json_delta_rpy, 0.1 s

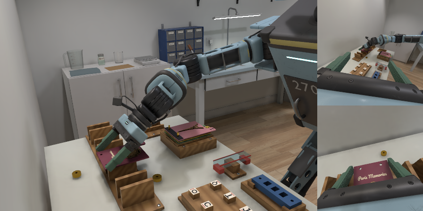R 777 -132 75, 80 1 -60, 1 -100 0, 99. L 433 292 285, 47 -87 -13, -88 -45 -17, 110. Base. Camera 890 516 451, -37 -86 -35, -91 42 -6

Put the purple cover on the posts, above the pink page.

{"right": {"position": {"x": 0.1, "y": 0.1, "z": 9.0}, "grip": 0.81}}
